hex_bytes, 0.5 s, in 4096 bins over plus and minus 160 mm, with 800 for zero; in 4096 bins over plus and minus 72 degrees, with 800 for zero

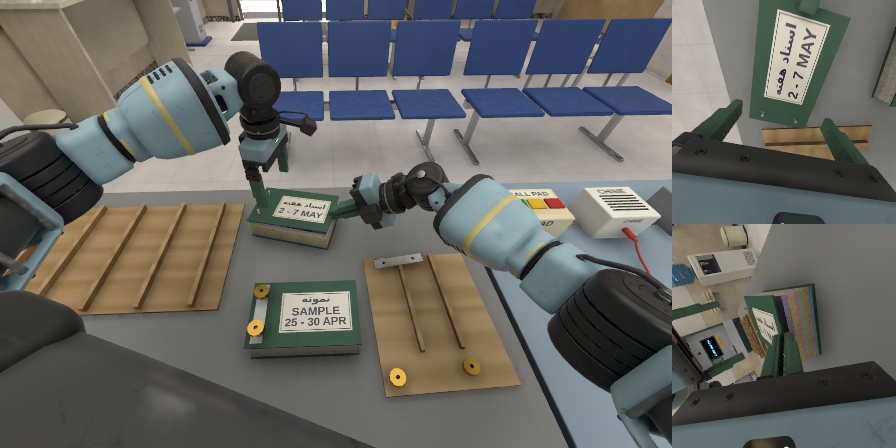R -1 439 430, -82 53 21, 52 85 -12, 4. L -134 382 461, -1 100 0, -23 0 -97, 110. Base. Head 18 48. Camera 506, 0 74 67, 100 0 0

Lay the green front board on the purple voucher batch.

8008108067E28057FADA7800800800800800800000800800800800800
